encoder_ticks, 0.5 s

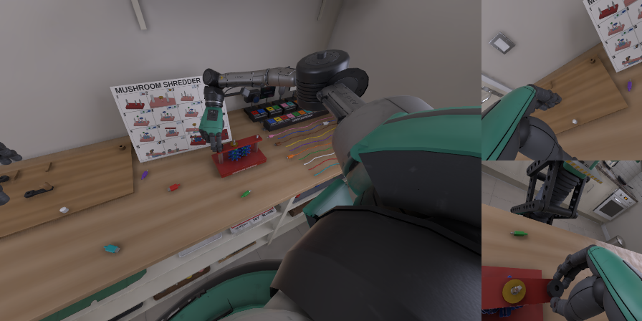R joints 94 42 -109 63 -48 94 57, 481 -257 122, 1 1 -100, -75 66 0, 19, tips 12 28 124, 24 65 125, 6 60 124, -10 43 56, -22 42 51. L joints 53 41 -30 118 44 -104 42, 487 189 279, 0 0 -100, -100 0 0, 96, tips 15 12 123, 21 -106 124, 4 -106 125, -13 -107 122, -28 -104 102. Torso joints 351. Base. Head -37 46. Camera 80 -48 528, 53 -42 -74, -60 -80 2
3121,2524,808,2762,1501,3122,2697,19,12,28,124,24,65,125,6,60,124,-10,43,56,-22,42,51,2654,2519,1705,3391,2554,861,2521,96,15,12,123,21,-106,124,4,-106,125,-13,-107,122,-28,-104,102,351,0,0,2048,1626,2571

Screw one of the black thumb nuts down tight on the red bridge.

3136,2442,772,2731,1417,3231,2448,31,13,21,125,24,71,125,6,69,125,-10,42,57,-21,41,52,2654,2520,1707,3391,2555,861,2521,96,15,12,123,21,-106,124,4,-106,125,-13,-107,122,-28,-104,102,351,0,0,2048,1625,2569
